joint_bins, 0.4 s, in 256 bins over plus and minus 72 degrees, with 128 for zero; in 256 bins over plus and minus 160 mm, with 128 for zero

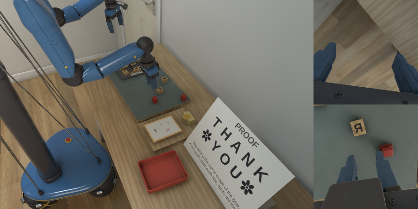R joints 22 4 106 1 -102 -9, 452 -365 94, 13 -4 -99, -23 -97 0, 34. L joints -7 29 82 2 -106 118, 612 143 160, 9 -4 -100, -93 -35 -7, 94. Torso joints 740. Camera -132 -1030 817, 49 52 -70, 73 -68 0

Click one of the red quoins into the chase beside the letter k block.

137 134 118 128 121 117 91 128 128 129 128 128 128 255 128
